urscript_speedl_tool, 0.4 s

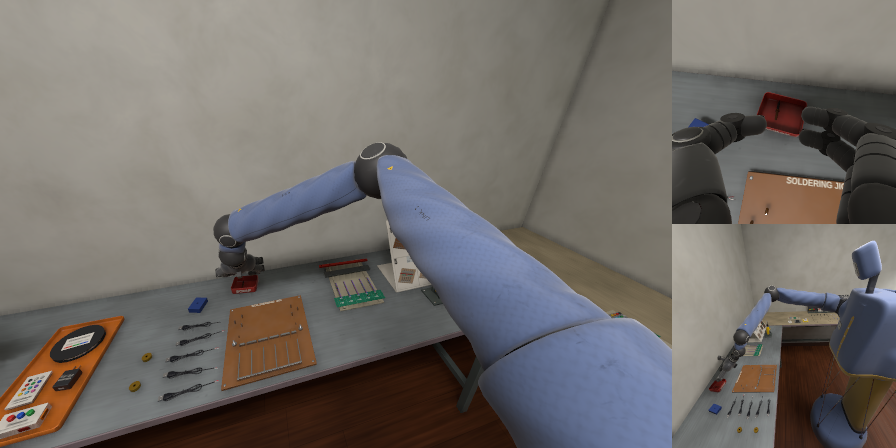R -367 606 774, -23 74 63, 94 1 34, 40, tips 0 -32 159, 15 30 160, -15 30 160. Base. Head -16 27. Camera 1524, 0 46 89, 100 0 0

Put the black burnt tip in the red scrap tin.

speedl(in_tool([-0.021, 0.044, -0.217, 0.39, 0.25, -0.39]), a=5)
rq_move(188)
set_thumb([0.000, 0.000, 0.000])
set_index([0.000, 0.000, 0.000])
set_middle([0.000, 0.000, 0.000])
set_base([0.000, 0.000, 0.000])
set_head([0.00, 0.00])
